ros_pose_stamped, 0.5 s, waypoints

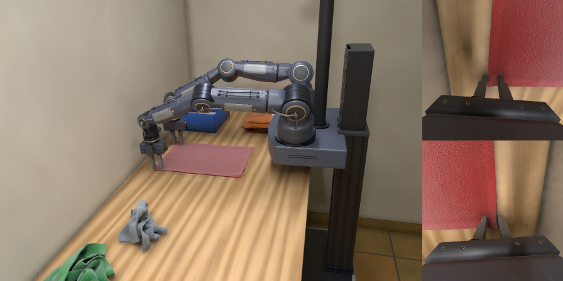R 650 -93 14, -8 0 -100, 100 -3 -8, 24. L 658 167 14, -8 0 -100, -100 2 8, 24. Base. Camera 6 1540 809, 25 -87 -41, -97 -25 -5
right_pose: {position: {x: 0.6499, y: -0.0927, z: 0.0141}, orientation: {x: -0.716, y: -0.697, z: 0.028, w: 0.029}}
right_gripper: {position: 0.0241}
left_pose: {position: {x: 0.6578, y: 0.1672, z: 0.0141}, orientation: {x: 0.698, y: -0.715, z: -0.029, w: 0.028}}
left_gripper: {position: 0.0238}
base: {forward: 0.0000, left: 0.0000, turn_left: 0.000}

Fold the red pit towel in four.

right_pose: {position: {x: 0.6448, y: -0.0928, z: 0.0127}, orientation: {x: -0.716, y: -0.697, z: 0.028, w: 0.033}}
right_gripper: {position: 0.0162}
left_pose: {position: {x: 0.6529, y: 0.1669, z: 0.0124}, orientation: {x: 0.697, y: -0.716, z: -0.032, w: 0.031}}
left_gripper: {position: 0.0168}
